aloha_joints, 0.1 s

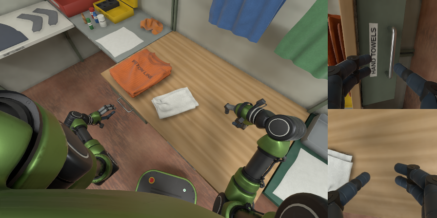R joints 12 -4 143 45 -97 130, 455 -198 981, 35 8 -93, -51 -82 -26, 39, tips 0 -28 145, 12 27 146, -12 28 147. L joints 58 4 79 35 -83 -97, 459 459 733, 81 -52 -27, -20 19 -96, 35, tips 0 26 146, 12 -25 147, -12 -26 147. Torso joints 568. Base. Head 15 60. Camera 96 18 1557, 48 13 -87, 26 -97 0
[1.016, 0.076, 1.379, 0.603, -1.456, -1.688, 0.28, 0.000, 0.026, 0.146, 0.012, -0.025, 0.147, -0.012, -0.026, 0.147, 0.205, -0.062, 2.504, 0.777, -1.688, 2.269, 0.31, 0.000, -0.028, 0.145, 0.012, 0.027, 0.146, -0.012, 0.028, 0.147, 0.568, 0.000, 0.000, 0.000, 0.262, 1.049]

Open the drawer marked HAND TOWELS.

[1.019, 0.092, 1.332, 0.616, -1.451, -1.671, 0.27, 0.000, 0.027, 0.146, 0.012, -0.025, 0.147, -0.012, -0.026, 0.147, 0.226, -0.070, 2.517, 0.786, -1.701, 2.264, 0.31, 0.000, -0.029, 0.146, 0.012, 0.027, 0.146, -0.012, 0.027, 0.146, 0.568, 0.000, 0.000, 0.000, 0.261, 1.049]
